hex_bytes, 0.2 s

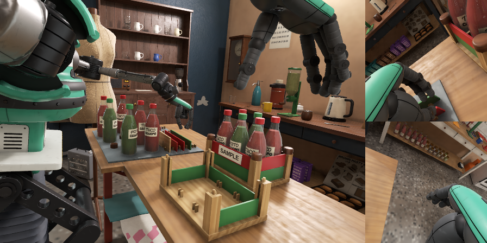R 140 9 338, -1 100 1, 99 1 10, 96, tips 15 -12 123, 21 106 124, 4 106 125, -13 107 122, -28 104 102. L 20 234 1015, 5 100 2, -88 5 -47, 13, tips 15 -33 124, 24 -61 126, 6 -61 126, -10 -40 66, -22 -39 59. Base. Camera 368, 1 21 98, 100 -6 0

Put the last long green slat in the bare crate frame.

8008008008008008000008008008008008008008008008008008008008008008005D67168677F77F4811DC8800800800800800800800800800800800800800800800800800800
